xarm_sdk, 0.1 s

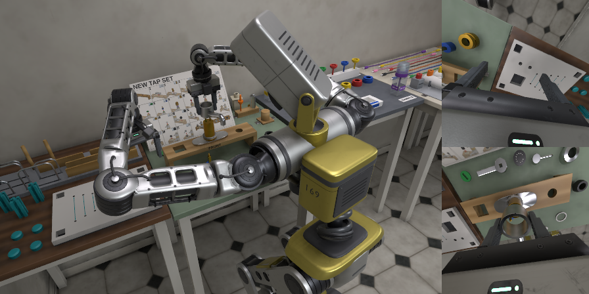R 475 66 1005, 2 -2 -100, -18 -98 2, 55. L 360 380 980, 0 0 -100, 0 100 0, 110. Base. Camera -442 565 1535, 71 -42 -56, -56 -83 -8
right.set_servo_cartesian([475.2, 66.1, 1004.9, 178.9, -1.1, -10.3])
right.set_gripper_position(423)
left.set_servo_cartesian([360.5, 379.7, 980.4, -179.9, 0.0, -179.8])
left.set_gripper_position(850)
base.move(0.0, 0.0, 0.0)

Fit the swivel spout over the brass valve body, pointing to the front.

right.set_servo_cartesian([475.4, 66.0, 997.9, 179.2, 0.0, -9.8])
right.set_gripper_position(377)
left.set_servo_cartesian([360.3, 379.5, 980.3, -179.9, 0.0, -179.8])
base.move(-0.1, 0.0, 0.0)
